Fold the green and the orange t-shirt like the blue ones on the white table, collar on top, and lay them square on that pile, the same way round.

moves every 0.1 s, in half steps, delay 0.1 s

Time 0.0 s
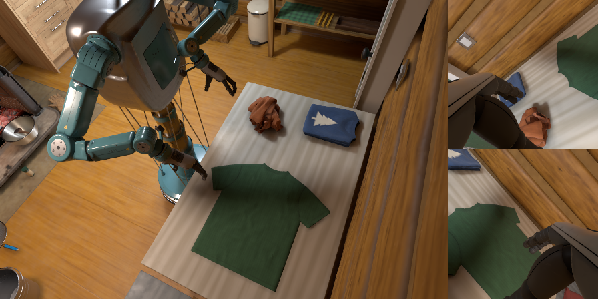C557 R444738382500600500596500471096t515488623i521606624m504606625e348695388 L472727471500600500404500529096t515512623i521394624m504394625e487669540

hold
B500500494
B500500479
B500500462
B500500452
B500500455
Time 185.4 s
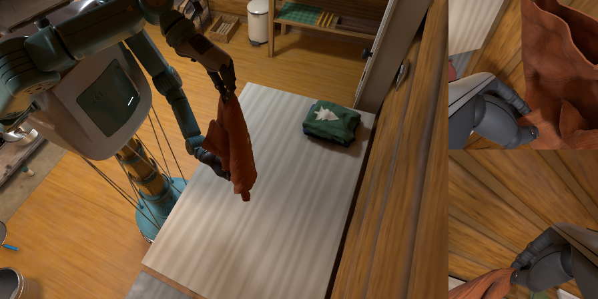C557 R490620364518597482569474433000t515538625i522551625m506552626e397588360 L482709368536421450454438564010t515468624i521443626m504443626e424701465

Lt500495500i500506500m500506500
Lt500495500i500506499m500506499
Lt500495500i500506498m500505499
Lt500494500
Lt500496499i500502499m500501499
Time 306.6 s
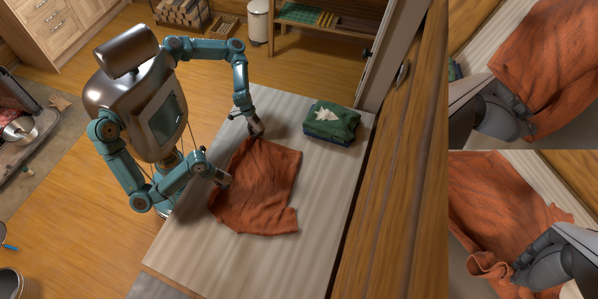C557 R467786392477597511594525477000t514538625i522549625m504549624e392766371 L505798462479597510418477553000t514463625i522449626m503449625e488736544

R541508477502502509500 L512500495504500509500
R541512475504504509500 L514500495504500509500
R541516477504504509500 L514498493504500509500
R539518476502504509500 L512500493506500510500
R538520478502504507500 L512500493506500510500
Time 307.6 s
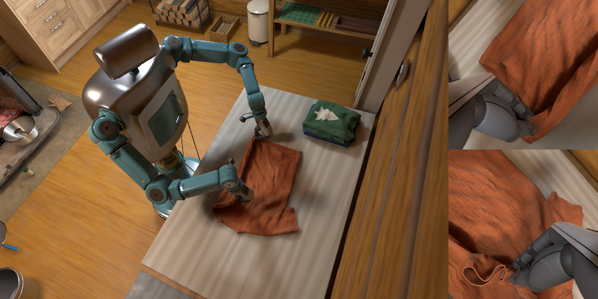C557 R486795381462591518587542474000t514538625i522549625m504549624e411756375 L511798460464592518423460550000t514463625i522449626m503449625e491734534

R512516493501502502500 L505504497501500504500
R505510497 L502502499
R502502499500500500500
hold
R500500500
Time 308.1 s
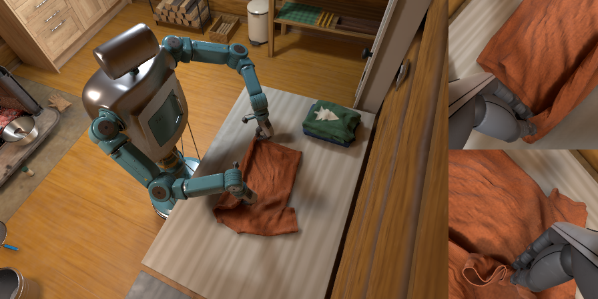C557 R488798379460590519586544473000t514538625i522549625m504549624e415754376 L511799459462590519424458550000t514463625i522449626m503449625e491735532

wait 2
Rt505534483i497479489m501494496 Lt505465483i497521489m501508495
R502500499t503511495i499502500m501510501 L502500500t502488494i499498499m501493499
R502498499499500498500t501483500i500523501m500523501 L502500499499500498500t501515500i500478501m501480501
R502498499499500496500t501472500i500527500m500526501 L502498499499502496500t500527500i500470500m501477501
R502498499499500496500t501470500i499528498m500519500 L502498499499502496500t500530500i500474498m500482500
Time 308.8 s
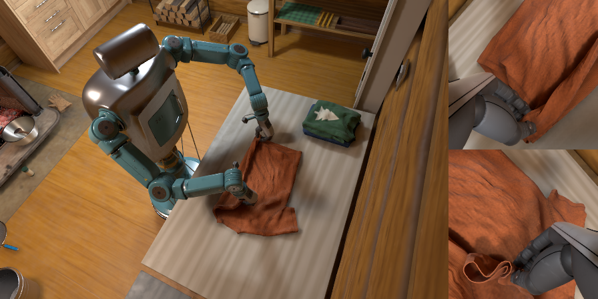C557 R489798379461590519586542473016t515533624i521562627m504565625e415754376 L512799459463591518424459550016t515467624i521437627m504436626e491735532

R502498500497500495500t500485499i500515498m500513500 L502498499497500495500t500516499i500487498m500486499
R500498500497500495500i500506499m500506500 L502498499497500495500t500505500e501492506
R498498501496500493500 L502498500496500493500
R498496501495500488500t500500501i500500501 L500496500495500488500t500499500i500501500
R497496503493500486500 L498498500493500486500i500501501
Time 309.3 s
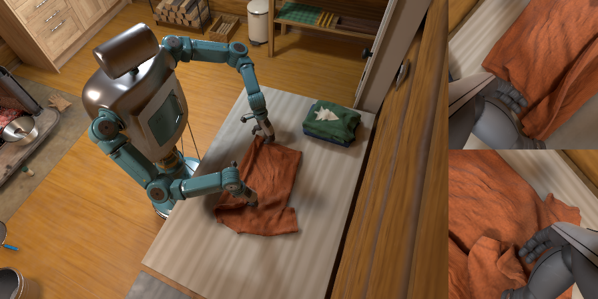C557 R489797379467593516589537472056t515511624i521582625m504581625e412755376 L513798459468593516422465552056t515489625i521418625m504418625e491734534

R497494503492500484500 L500498500493500486500
R497494505492500484500 L500498500493500486500
R494496507492500484500 L498498500494500484500
R494494509493500486500 L498498500492500484500
R494494509493500486500 L498498500493500486500
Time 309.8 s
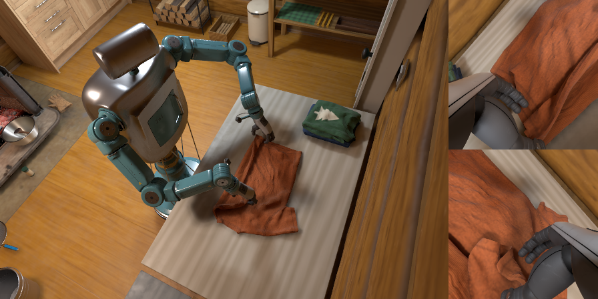C557 R488796380481598509593521470056t515511625i521582626m504581625e405760374 L513798458482598510418479553055t515488624i521419626m504418625e490735538

R494494509495500486500 L498498500495500488500
R494496507497500489500 L498498500494500490500
R495498503496500493500 L498498500496500493500
R497498503
R500500502
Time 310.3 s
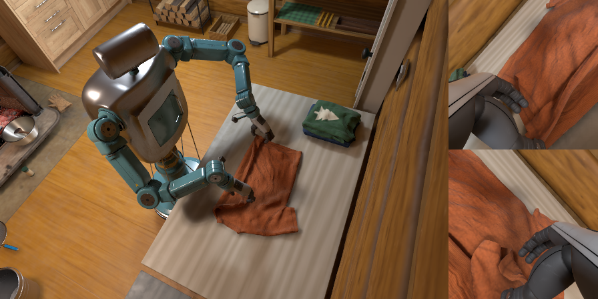C557 R487795382490599505595511469056t515511625i521582626m504581625e400763374 L513797458491599505417490554055t515488624i521419626m504418625e488736541

hold
hold
hold
R498500501500496498500 L496498499500506500500
R497500503500492498500 L494496499498512500500
R495498505499488498500 L490496500497518497500
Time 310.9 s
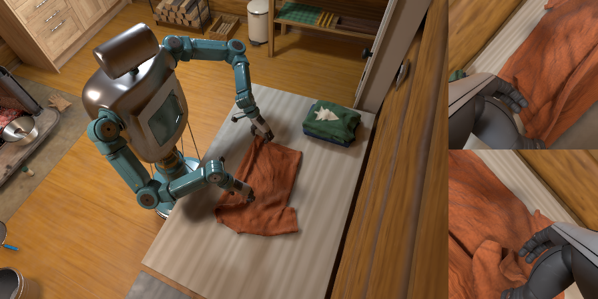C557 R487795382491599505595510470056t515511625i521582626m504581625e399763374 L513797458491599505418489556055t515488624i521419626m504418625e488736542

R494498507499484496500 L487496501497524497500
R492500508499480496500 L485494503497528497500
R490500508499478496500 L484494500497530497500
R489500510499476496500 L484496500497532497500
R491498510499476494500 L484496500497532497500
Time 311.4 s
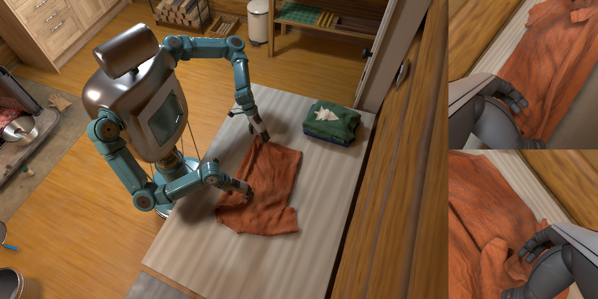C557 R485794384494600502599507485056t515511625i521582626m504581625e396764371 L509796458494600504431493572055t515488624i521419626m504418625e487734546

R492500508499476494500 L483496502495532497500e500484516
R492500508499478496500 L483498502495532497500
R490500508499478496500 L484500500497532497500
R492500508499478496500 L484500500497532497500
R492502508501478496500 L484500500497532497500
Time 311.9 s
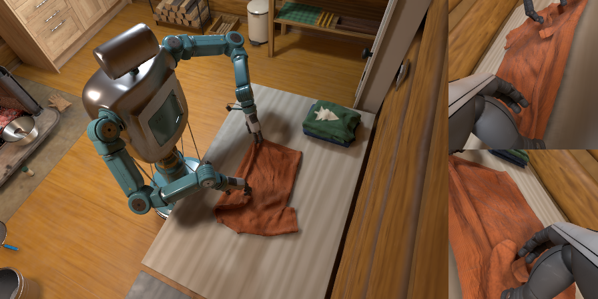C557 R483794386499600500600501508056t515511625i521582626m504581625e392764368 L504795458499600501458498591055t515488624i521419626m504418625e487731550

R492502508500480498500 L483502502499530498500
R492506508500482498500 L483506502500528500500
R490510508500482500500 L481510502500528500500
R490516508500482500500 L481512502500530500500
R492516508500482500500 L481512502500530500500
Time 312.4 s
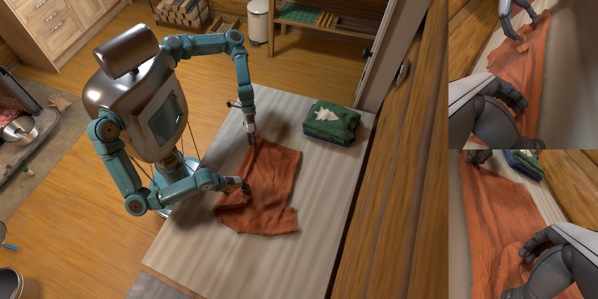C557 R481796388500600500597500526056t515511625i521582626m504581625e389763366 L500797458500600500484500599055t515488624i521419626m504418625e487729551

R494518507500482500500 L485512501500530500500
R497516503500484500500 L490514500500528500500
R500512498500488500500 L501512496500520500500
R504510491 L512510493500512500500
R509510481 L521506489500508500500
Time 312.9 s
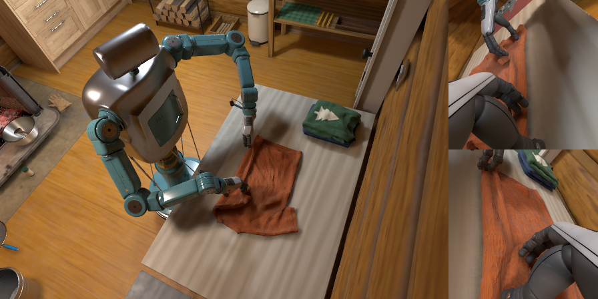C557 R480800389500600500592500539056t515511625i521582626m504581625e389763366 L498800458500600500507500600055t515488624i521419626m504418625e488730549

R512508476 L528506486500506500500
R514504475 L530504485e510496474
R514502475 L530504485e508498475
R513502472 L530502487500500500500
R513502472 L528504488
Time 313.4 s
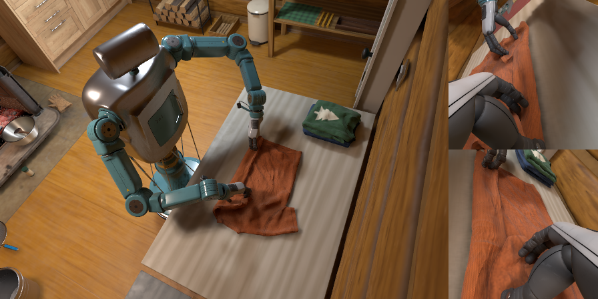C557 R483801383500600500592500539056t515511625i521582626m504581625e391761365 L505801454500600500511500599055t515488624i521419626m504418625e490730543

R515502471 L528502486
R515500471 L528502486
R513502470 L528502486
R513502470 L528500486
R515500471 L528500484
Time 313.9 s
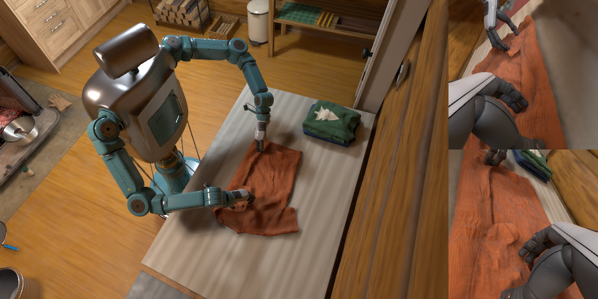C557 R486802376500600500592500539056t515511625i521582626m504581625e394759364 L512802451500600500511500599055t515488624i521419626m504418625e491732538

R515500471 L528500484
R515500473 L528500484500498500500
R515500473500502500500 L530498487500494500500
R515494473500506500500 L530496487500490500500
R515490471500510500500 L530492485500486500500
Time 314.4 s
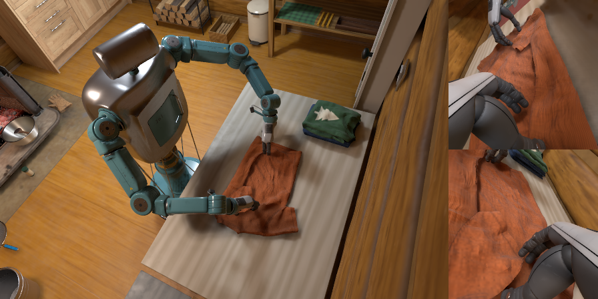C557 R491802368500600500593500538056t515511625i521582626m504581625e398756364 L520801447499600500508500600055t515488624i521419626m504418625e492733531

R515488473500510500500 L530490485500486498500
R516484477500510500500 L528486486500484498500
R518482484500512500500 L526484488500480500500e506482491
R521478489500516500500 L523480491500478500500
R519476490500518500500 L522476495500476500500
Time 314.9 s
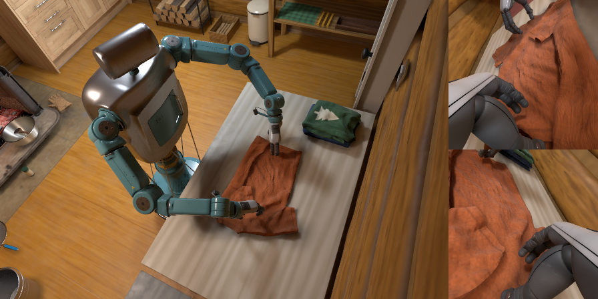C557 R495798362500600501595500530056t515511625i521582626m504581625e402753364 L527798444500600500495500600055t515488624i521419626m504418625e493731526

R519472490500518500500 L521472497500474500500
R518470492498516500500 L521470499498476500500
R516472492498516500500 L516470502500478500500
R512476495500512500500 L512476503500482500500
R507482496500508500500 L508482502500488500500
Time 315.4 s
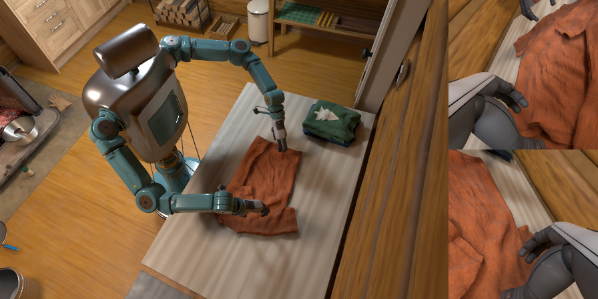C557 R500791359500600500599500513056t515511625i521582626m504581625e406750364 L533790443500600500472500596055t515488624i521419626m504418625e494726528

R505490497500504500500 L504490501500494500500
hold
hold
hold
B504500500
B517500500
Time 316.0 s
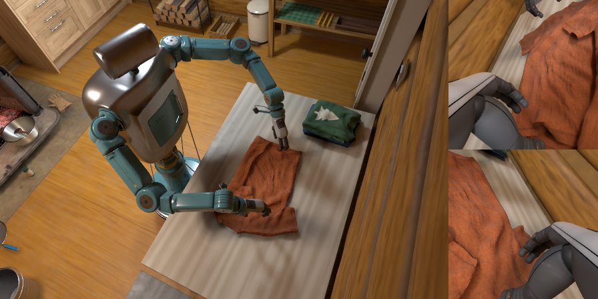C557 R501789359500600500599500511056t515511625i521582626m504581625e407749364 L533789443500600500468500595055t515488624i521419626m504418625e495724528

B532500500
R505506497 B542500500
B542500501
B532500501
B515500500
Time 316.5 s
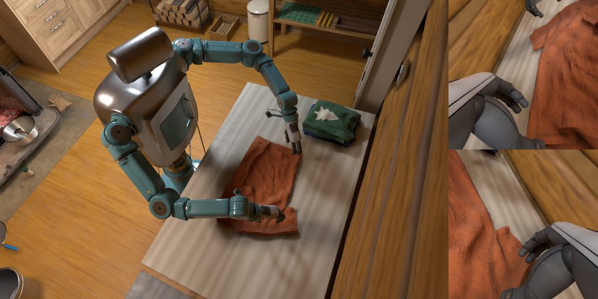C557 R516789352500600500599500511056t515511625i521582626m504581625e422749356 L549789436499600500468500595055t515488624i521419626m504418625e509724521

hold
hold
hold
hold
hold
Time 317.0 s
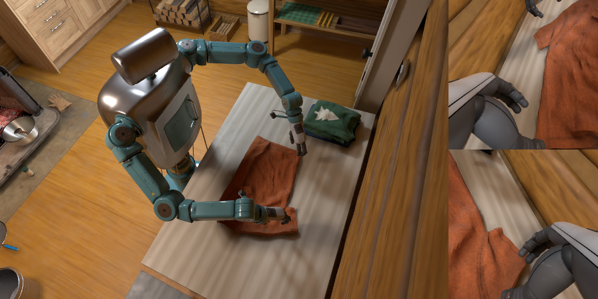C557 R519789350500600500599500511056t515511625i521582626m504581625e425749355 L551789434500600500468500595055t515488624i521419626m504418625e513724519

hold
hold
hold
R506500499500502500500t500504500i500496500m500496501 L500500500500494500500t500495500i500504499m500504500
R513500499500504500500i500495500 L500500500500486500500t500490500i500510499m500510500
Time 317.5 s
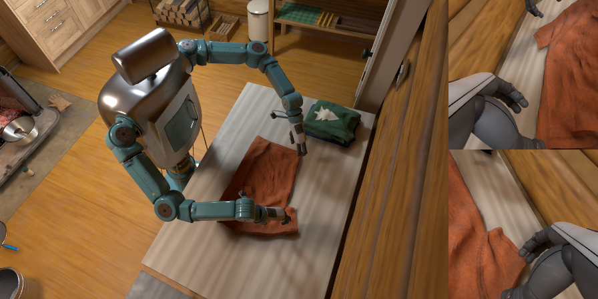C557 R519789350500600500599500511056t515511625i521582626m504581625e425749355 L551789434500600500468500595055t515488624i521419626m504418625e513724519

R521502499500508500500i500495500m500495500 L501502502500480500500t500489500i500511500m500512500
R528504496500510500500t500504500i500495500m500496500 L503504503500474500500t500497500i500502500m500501500
R530508497500512500500t500504500 L503508503500468500500t501486497i499508498m500503499
R530510497500512500500t501508499i500494499m500496499 L502510500500464500500t500498500i500502500m500503500
R528512496498512500500t500502500i500499500m500499500 L500514502500462500500t500495499i500504500m500503500
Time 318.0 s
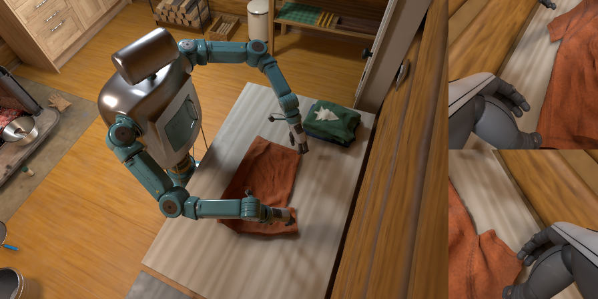C557 R525790349500600501600500504043t515517625i521575626m504575626e430747358 L552790435500600500449500586034t515476624i521429625m504426625e513723520

R528514496498514500500i500501500 L500514502500462500500t501484496i500512498m500507499
R525516500500514500500m500501500 L501516502500462500500t500501500i500499500m500500501
R521518499500512500500 L502518500500464500500t499507502i500496501m500500501e499510485
R517522498500510500500 L502522500500468500500t499511503
R515526499500508500500 L500524500500474500500
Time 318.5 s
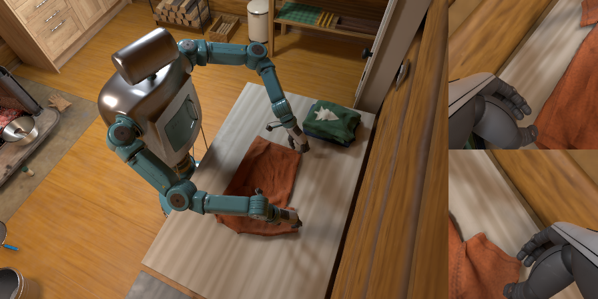C557 R531794349500600500600500492040t515519625i521574625m504574625e437745363 L552794435500600500424500565024t515471623i521433625m504431625e512726519

R510530500498506500500 L500530502500480500500
R510532502498504500500 L500532502500486500500
R506528499500504500500 L500530500500490500500
R504520501 L502522500500492498500
R500512500
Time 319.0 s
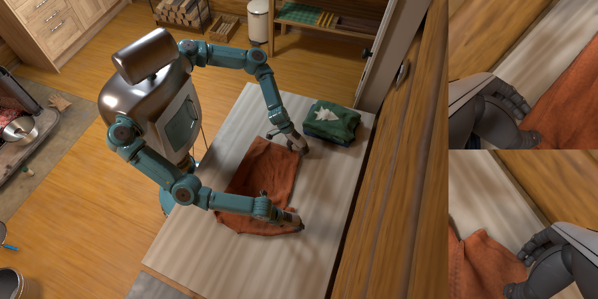C557 R534801349500600500599500487040t515519625i521574625m504574625e441744367 L552801435500600500414500550030t515476625i521431625m504431625e511731515

L498502500500498500500
hold
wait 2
R500502500 L500502500
R500504500 L500504500
R502506500 L500506500
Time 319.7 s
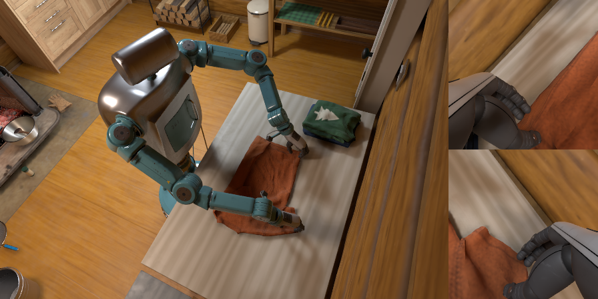C557 R534803349500600500599500486040t515519625i521574625m504574625e442744368 L552803435500600500412500548030t515476625i521431625m504431625e511732515

R500506500 L500508500
R500506500 L500508500
R500508498 L500508500
R500508500 L502506500
R498508500 L502506500
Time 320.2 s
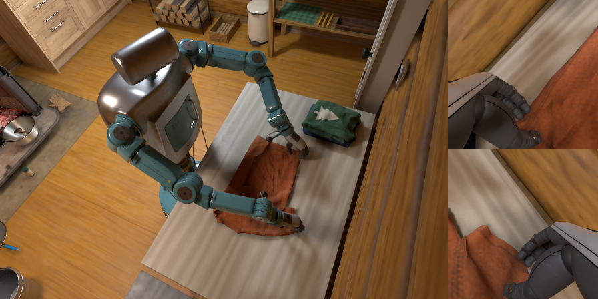C557 R535804349500600500599500486040t515519625i521574625m504574625e442743369 L552804435500600500413500548030t515476625i521431625m504431625e511733514

Rt500500499 L500506500
Rm501501501 Lm500499500
hold
Rt500501500
Rm500502501 Li500499500
Rt500502500i500497500m500498500 Lt501496500i500502500m500502500
R496508501t500505500i500495500m500496500 L500506502t501494500i500504500m500505500
R494508501i500495500m500495500 L497508503i500504500
R492510500i500495500m500496500 L495508503t500494500i500504500m500505500
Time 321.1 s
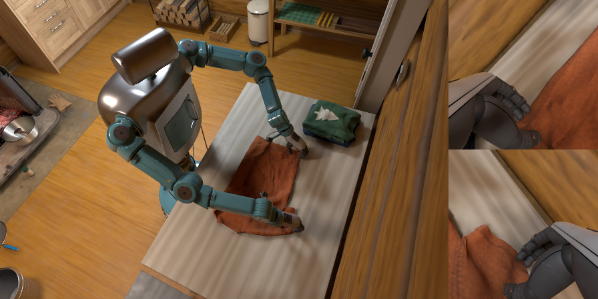C557 R535804349501600500599500486038t515520624i521573625m504573625e442744369 L552804435500600500413500548028t515475625i521432625m504432625e511733514

R492510500t500504500i500495500m500496500 L495506503t500494500i500504500m500505500
R492510500i500495500m500496500 L497508503t500495500i500505500m500505500
R492510500t500503500i500495500m500496501 L497508503t501494500i500505500m500505500
R492510500t500504500i500495500m500496501 L495508505t500494499i500505500m500505500
R492510500i500495500m500496500 Lt500493499i500505500m500505500
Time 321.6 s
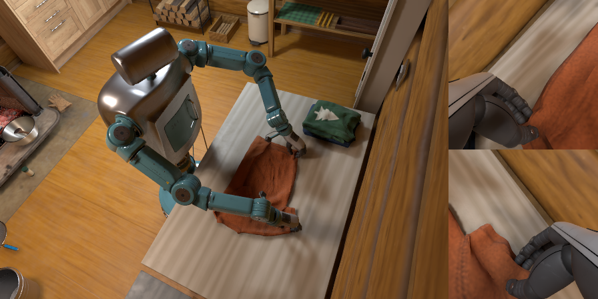C557 R533804349501600500599499486024t515526624i521565625m504565625e440745368 L551804436500600500413500549013t515468625i521440625m504441625e510733515

R492510500t500504500i500494500m500495500 L497506503t500494500i500505500m500505500
R492510500t500504500i500494500m500496500 L497506505i500506500m500505500
R492510500t500504500i500494499m500496500 L495508505t501494500i500506500m500505500
R490510500t500504500i500494499m500496500 L495508505t500493499i500507499m500506499
R492510500t500504500i500495500m500496500 Lt500493499i500508498m500504499
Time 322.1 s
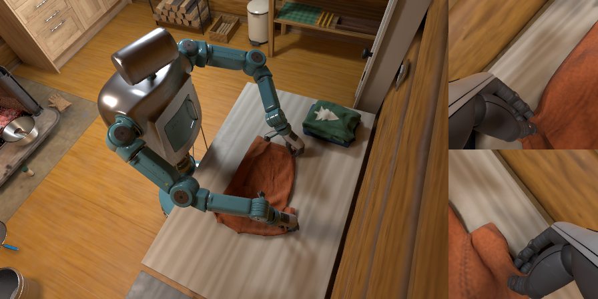C557 R532804349501600500599499486011t515531624i521557625m504558625e438747367 L550804437500600499413501548001t515462625i521445627m504447626e510733516

R492510500t500504500i500496500m500496500 Lt502482494i499513495m500506497
R492510500t500504501i500495500m500496501 Lt504469486i497521491m501511494
R492510500t500504500i500494499m500496501 Lt505459478i496527486m501515491
Rt500506500m500496501 L500508502t505460479m501515492
R494512499t500507499m500494499
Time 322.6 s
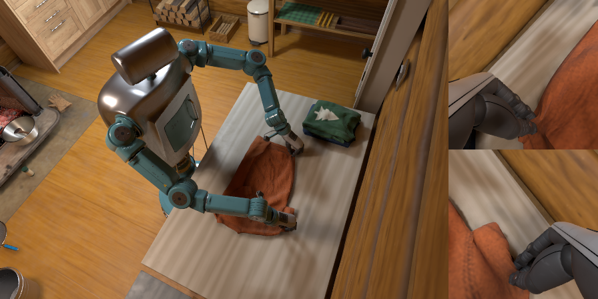C557 R531804350501600500599499486002t515536625i521552626m504553625e437748366 L550804437500600500413501549000t515462626i522448626m504447626e510733517

Rt501510497i499493497m500497498
Rt502524491i498483493m500492496
Rt504536482i496475487m501488493
Rt505539480i497472485m501487493
hold
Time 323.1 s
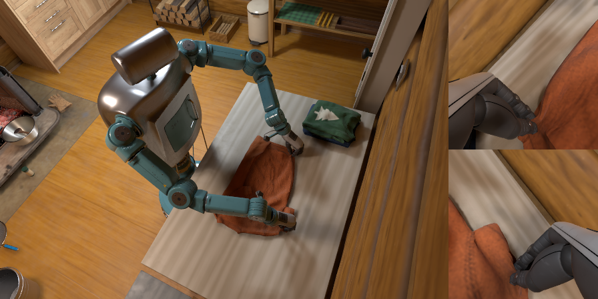C557 R530804350500600500599500486000t514537625i520551626m503550625e436749366 L550804437500600500413500548000t516462626i522448626m509447627e510733517

hold
hold
hold
Rm501487493
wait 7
R494504501500502500500 L498504501500500500500
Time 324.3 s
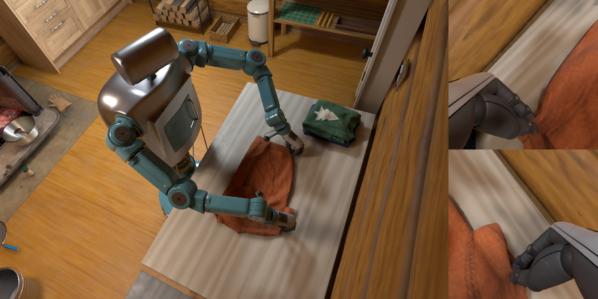C557 R530804350500600500599500486000t514538625i522549625m504549625e436749366 L550804437500600500413500548000t516462626i522448626m509447627e510733517

R489494502499502498500 L498502501500500498500
R485482504497502495500 L498496501499500496500
R482468508496504491500 L498490501497500495500
R477464511494504490500 L498488501496500493500
R472464512494506490500 L498488501496500493500
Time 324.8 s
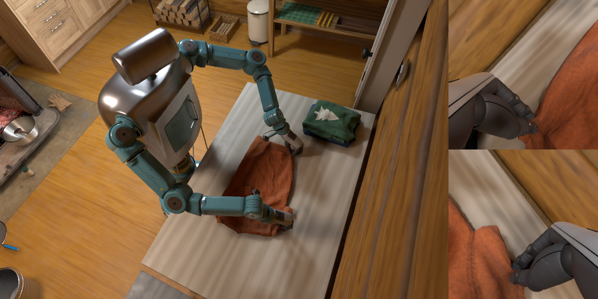C557 R528801350503600499599497485000t514538625i522549625m504549625e430753363 L549804437502600499413502549000t516462626i522448626m509447627e510733518

R470466513497506489500 L497488503496500493500
R465466516497508487500 L495490503496500491500
R461468517497508489500 L495492505496500491500
R458472519497508489500 L495492505496500491500
R458474519495508488500 L495494505496500491500
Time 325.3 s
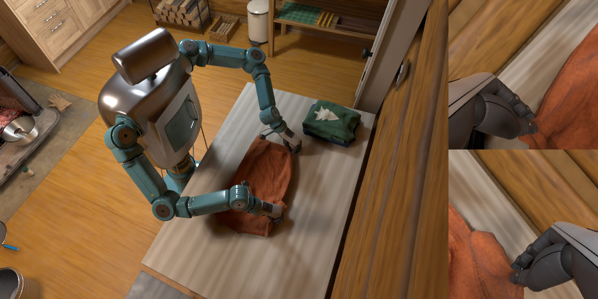C557 R519791354514599493596484479000t514538625i522549625m504549625e418759359 L549800438510599495413511548000t516462626i522448626m509447627e510734522

R456476520495508488500 L493494502496500491500
R456480522497508489500 L491494504494500490500
R454488522497508489500 L493496504494500490500
R456494520497508487500 L493498504497500489500
R456500520497510487500 L491498504497500489500
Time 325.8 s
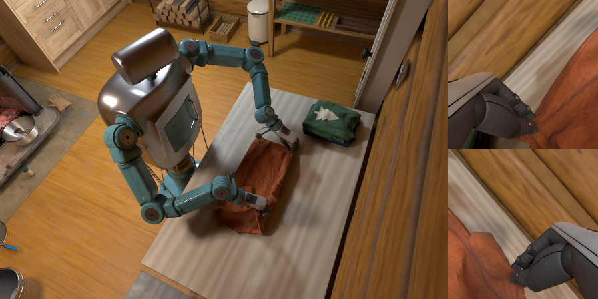C557 R508785359525596488592473473000t514538625i522549625m504549625e405765359 L547798439519598491415521548000t516462626i522448626m509447627e508736525

R454506520497510487500 L491500504495500488500
R454508522497508487500 L493500504494500490500
R454512522497508487500e442518517 L492500506494500490500
R454516522497510487500i496475486 L491500504495500488500
R454518522497510487500 L491500504495500488500
